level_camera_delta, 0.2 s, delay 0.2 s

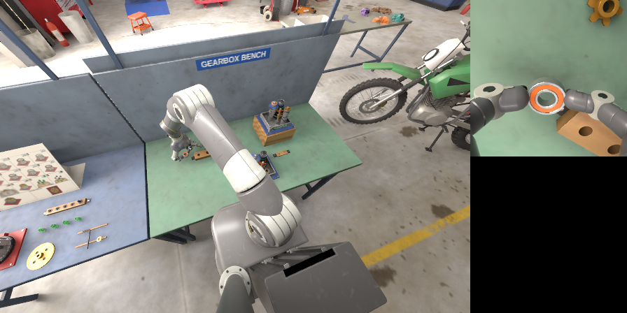R -323 861 560, 0 100 0, 59 0 81, 34, tips 0 -32 157, 30 108 169, 0 25 159, -30 109 169. Base. Head -19 58. Camera 893, 0 84 54, 100 0 0

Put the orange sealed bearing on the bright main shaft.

R554421491499496501486t500509497i500491506m500486494r500491506 B500500500 E500500
